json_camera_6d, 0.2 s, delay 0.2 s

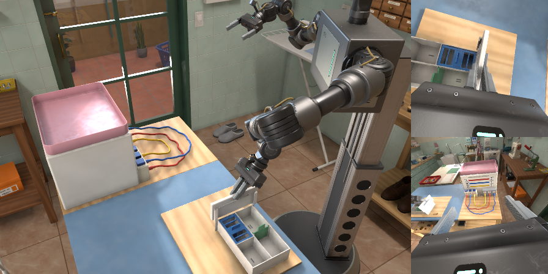R 148 -500 1615, -79 56 -24, -58 -55 60, 110. L 105 202 1188, -53 82 23, -48 -51 71, 11. Camera 1010, 0 -81 -58
{"right": {"position": [0.148, -0.500, 1.615], "rotation": [-0.201, -0.614, -0.763, -0.579, -0.554, 0.598], "gripper": 0.110}, "left": {"position": [0.105, 0.202, 1.188], "rotation": [-0.703, -0.264, -0.660, -0.479, -0.511, 0.714], "gripper": 0.011}}

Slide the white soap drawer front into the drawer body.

{"right": {"position": [0.148, -0.500, 1.616], "rotation": [-0.202, -0.614, -0.763, -0.578, -0.555, 0.599], "gripper": 0.110}, "left": {"position": [0.101, 0.205, 1.190], "rotation": [-0.713, -0.252, -0.654, -0.479, -0.507, 0.717], "gripper": 0.000}}
